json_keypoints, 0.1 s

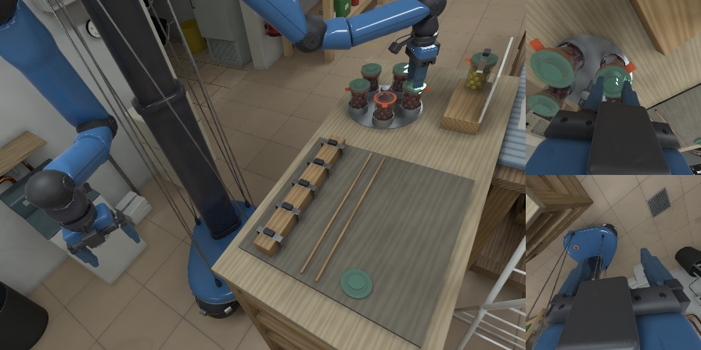R 315 -288 135, 0 0 -100, 0 -100 0, 94. L 320 696 125, 0 0 -100, 89 -45 0, 34. Base. Camera 871 -75 719, -65 23 -73, 51 84 -19
{"right": {"points": [314.9, -287.6, 254.8, 315.2, -230.6, 134.8, 315.1, -344.6, 134.8]}, "left": {"points": [319.9, 696.8, 244.8, 344.3, 684.4, 124.9, 296.0, 708.6, 124.7]}, "base": [0.0, 0.0, 0.000]}

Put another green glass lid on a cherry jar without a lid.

{"right": {"points": [314.7, -287.7, 254.8, 315.0, -230.6, 134.8, 314.9, -344.6, 134.8]}, "left": {"points": [320.0, 696.9, 244.5, 354.3, 679.6, 124.6, 286.2, 713.6, 124.4]}, "base": [-0.1, 0.1, 0.000]}
